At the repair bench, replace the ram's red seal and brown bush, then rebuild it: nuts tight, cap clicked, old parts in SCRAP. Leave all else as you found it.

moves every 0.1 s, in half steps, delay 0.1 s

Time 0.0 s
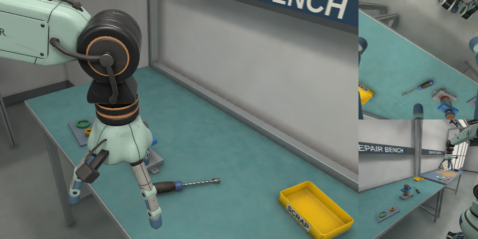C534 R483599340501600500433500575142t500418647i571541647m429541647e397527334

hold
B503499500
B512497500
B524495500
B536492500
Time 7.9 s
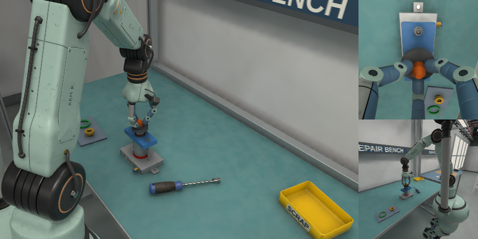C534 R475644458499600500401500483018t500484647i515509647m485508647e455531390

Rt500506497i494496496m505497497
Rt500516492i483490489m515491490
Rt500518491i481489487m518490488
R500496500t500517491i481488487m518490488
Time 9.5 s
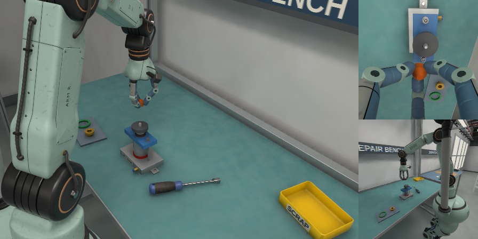C534 R476628463499600500401499483013t500487646i513509646m488506645e454530387

R519566566t500517491i477485484m521489486
R521572570t500520489i474483481m524488483
R521576570t500522487i471482478m526486480
R520578568t500523486i470482477m528486479
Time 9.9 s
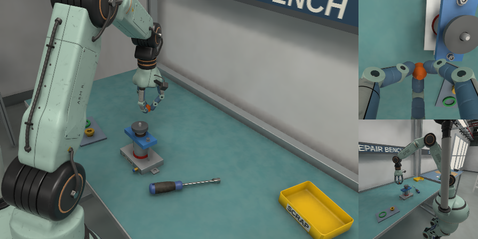C534 R481644479499600500401499483013t500487646i514508646m489506645e459538404

R519578562i470482476m527486479
R517576552
R513572540
R511570532
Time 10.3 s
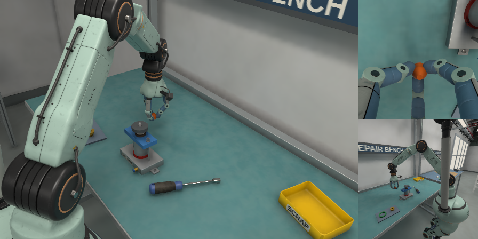C534 R484660491499600499401499483012t500487646i514508646m489506645e464550419

R507564523
R505558515
R503548510
R503540505t500518490i476485483m521490486
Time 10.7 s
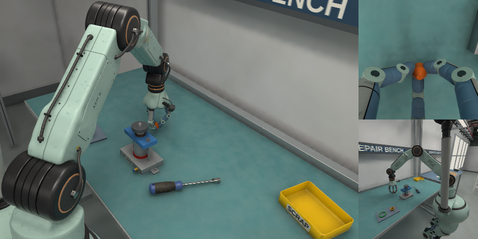C534 R486672496499600500401499483012t500487646i514508646m489506645e466559428

R501532502501500497500t500516491i478486485m519491488
R500524500
R497512499
hold
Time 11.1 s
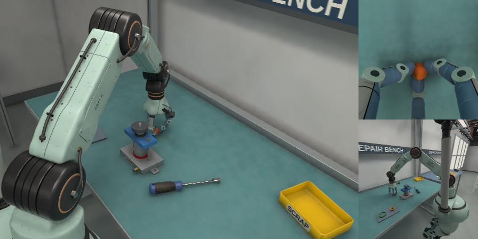C534 R486680496500600500401500483013t500487646i514508646m489506645e467563431

hold
hold
Rt500509496i488493494m510495495
Rt500499500i499500500m501500500
Rt500498500i502501500m498501500
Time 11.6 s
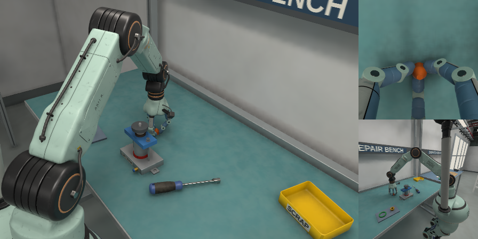C534 R486680496500600500401500483013t500486646i514508646m489506645e467563431

Rt500496500i503502500m497502500
Rt500490500i509505500m491505500
Rt500476499i521512499m479512500
Rt500475500i527516499m478513501
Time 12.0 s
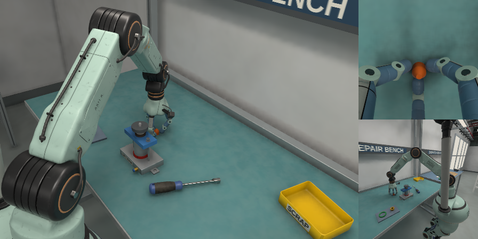C534 R486680496500600500401500483028t500478646i520512646m482510646e467563431

Rt500482500i525514498
Rt500494500i508504499
Ri497498500
Ri493496501
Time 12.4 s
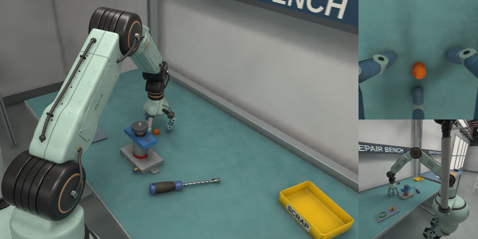C534 R486680496500600500401500483075t500456646i544525645m464521647e467563431

hold
hold
hold
R500490500
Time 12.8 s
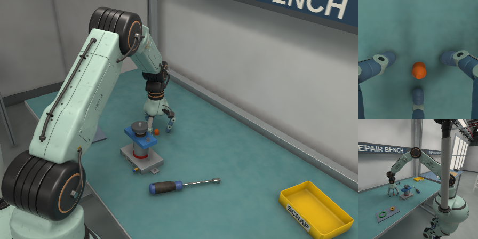C534 R486680496500600500401500483070t500457646i537521646m463521647e467563431

R500470500
R500444500
R501424497
R498410492
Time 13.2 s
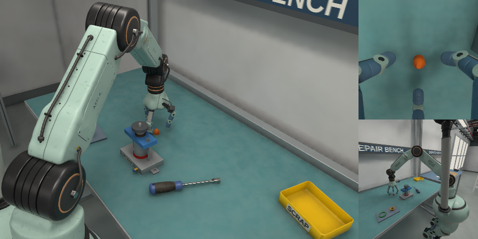C534 R486673496500600500401501483070t500457646i537521646m463522647e466560428

R494404483
R489404470
R486410453
R482424436
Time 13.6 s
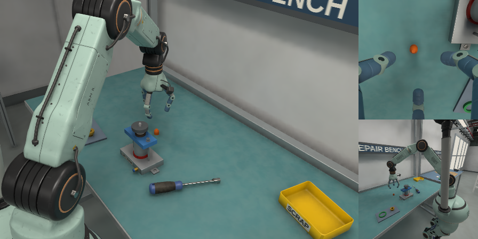C534 R484651491501600501401501483070t500457646i537521646m463522647e463549419

R476442420
R474456415
R473466413
R475476418
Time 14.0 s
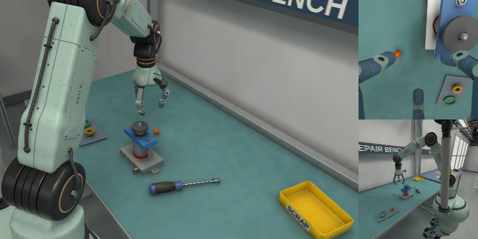C534 R480640477501600501401501484070t500457646i537521646m463522647e459537402

R477488427
R482504442
R488524461
R495538480
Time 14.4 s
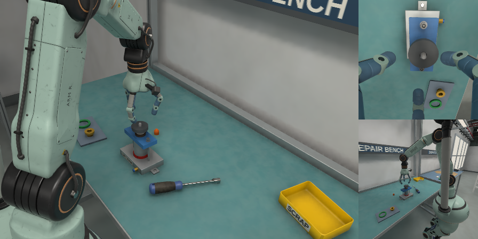C534 R475637460501600501401501483070t500457646i537521646m463522647e455530388

R499542494
R499538498
R500530500
R500520500
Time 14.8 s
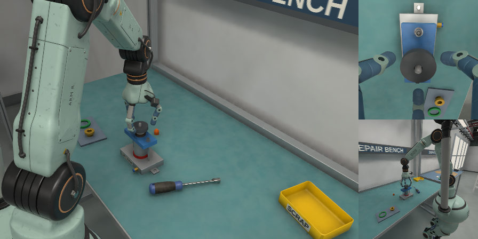C534 R475646458500600500401500483070t500457646i537521646m463522647e456531391

hold
R500502500
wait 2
Rt500511500i490494500m510494500
hold
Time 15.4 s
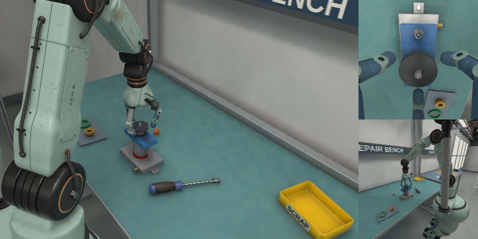C534 R475648458500600500401500483070t500457646i537521646m463522647e456532392

Rt500511500i490495500m510494500
Rt500503499i495498499m505497499
Rt500508497i489494496m510494496
Rt500514495i483489493m516491493
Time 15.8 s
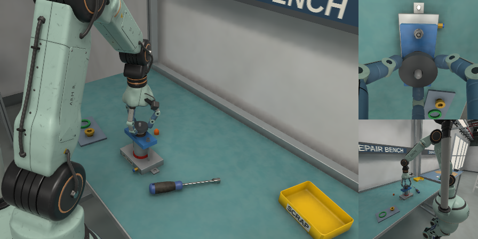C534 R475648458500600500401500483049t500467646i528517647m473516647e456532392

R500490500t500515495i482489492m517490492
R500474500i483489493m516491494
R501460502
R499454503
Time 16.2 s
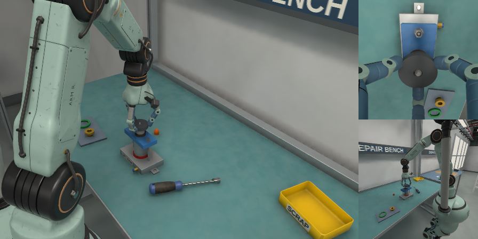C534 R475646458500600500401500483046t500469646i527516646m474515645e456531391

R495462513
R489480532
R484504553
R480526568
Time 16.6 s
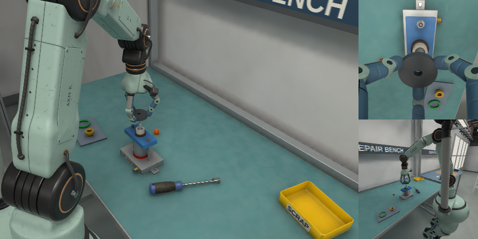C534 R474638462500600500401501483046t500469646i527516646m475515646e454530389

R477540580
R474546587
R472550588i484488493
R474554587
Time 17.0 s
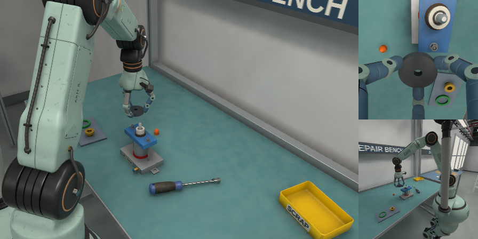C534 R469644476500600500401500483046t500469646i527516646m475515646e456537405

R475558581
R478562573
R483566560
R485568547
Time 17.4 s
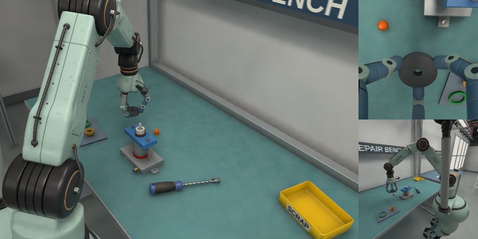C534 R463657495500600499401500483046t500468646i527515646m475515646e455549422

R490562534
R494560523
R497552513
R498546505
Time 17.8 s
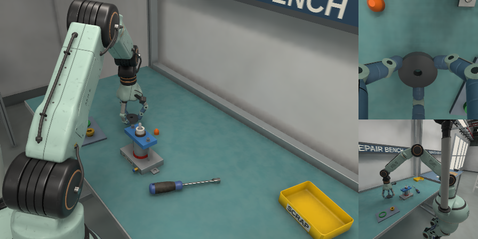C534 R461671504500600500401500483046t500468646i527515646m475515646e454560432

R499538503m514490494
R500528500
R500518500
hold
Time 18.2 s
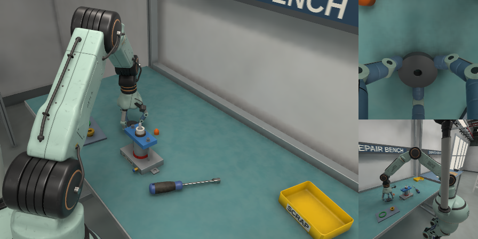C534 R460680504500600500401500483046t500468646i527515646m475515646e455564435

hold
Rt500507498i492494497m507495498
Rt500501500i500500501m501500500
Rt500498500i502501500m498501500
Rt500496500i503502500m496502500
Rt500492500i508505500m491505500
Rt500490501i509506501m489506501
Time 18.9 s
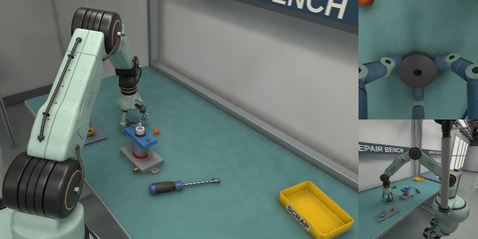C534 R460680505500600500401500483050t500466646i529516646m473516645e455565435

Rt500490500i509506501m489507501
Rt500493500i508505501m490506501
Rt500498500
Rt500502500i505503501m494503501
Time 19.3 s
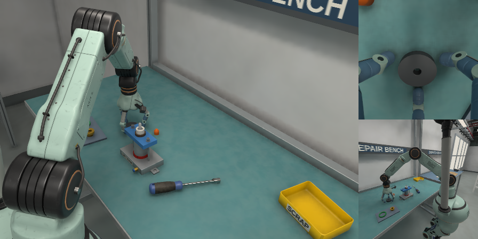C534 R460680505500600500401500483070t500455646i536521646m464521646e455565435

R499492498t500504500
R499474498m497502501
R501448497500502500500i499499500m502499500
R504428489i496498500m504498500
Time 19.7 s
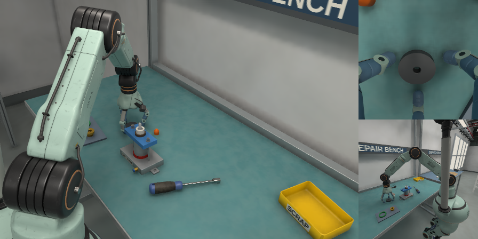C534 R460678504500600500401500483076t500457646i541524647m459524647e455563434

R507418474500506500500m504497500
R515418457500512500500i497498500m503498500
R521426438498518501500
R524438426498524501500
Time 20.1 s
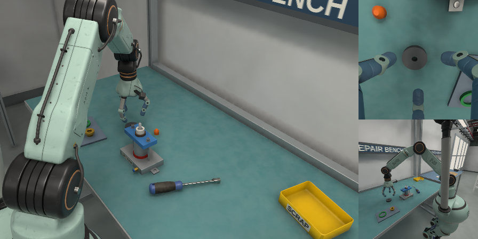C534 R461663500500600501401500487070t500458646i537522647m462522647e455552425

R524448417497530499500
R526456413497534499500
R526462413500534500500
R525464416500532500500
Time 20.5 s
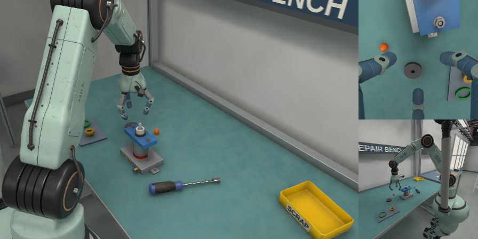C534 R467649482500600501400500510069t500458646i536521647m463521647e456540409

R524470421498528501500
R522478431497524499500
R518492442497518499500
R514508455498512501500
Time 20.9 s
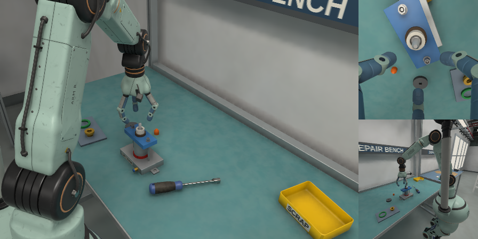C534 R473643465500600501405500531069t500458646i536521647m463521647e455532394

R508524471498506501500
R503534487
R501536497
R501530502
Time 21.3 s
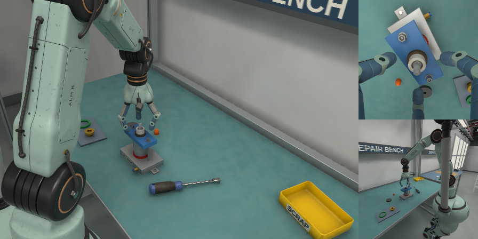C534 R475646458500600501407500536069t500458646i536521647m463521647e456531391

R500520500
hold
hold
hold
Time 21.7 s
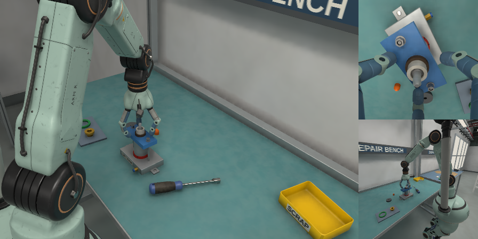C534 R475651458500600500407500536069t500458646i536521647m463521647e457533394

Rt500511500i489494500m510494500
hold
Rt500511500i489494500m510494500
Rt500511500i489493500m511494500
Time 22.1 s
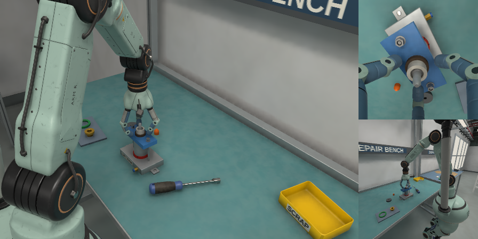C534 R475651458500600500407500536049t500468646i528516647m471516647e457533394

Rt500511500i489493500m510494500
Rt500511500i495497499m510494500
Rt500504500i494497499m505497500
Rt500500499i498499499m501500499
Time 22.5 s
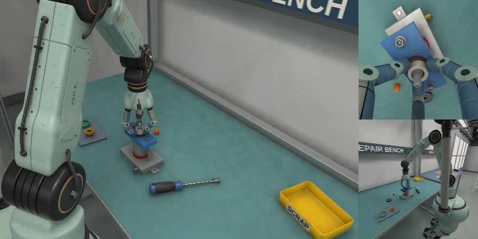C534 R475651458500600500407500536026t500479647i518511647m482510647e457533394

Rt500503498i492495497m505497497
Rt500508496i488493494m510494494
Rt500511496i486492493m513493494
Rm512494494
